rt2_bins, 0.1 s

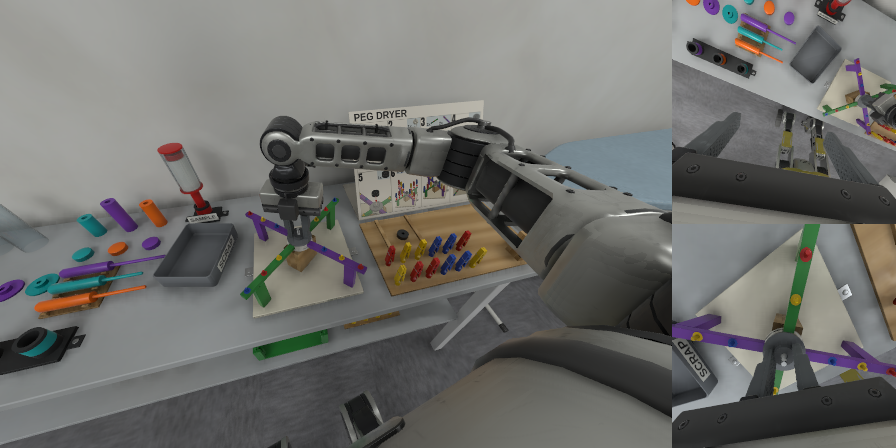R 460 -96 110, 0 0 -100, -51 -86 0, 23. L 437 230 425, 0 0 -100, 0 -100 0, 110. Base. Head -24 45. Camera 114 -33 476, 65 -29 -71, -41 -91 0

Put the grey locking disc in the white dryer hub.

0 128 128 128 128 128 128 171 128 128 128 128 128 128 0 128 128 128 128 128
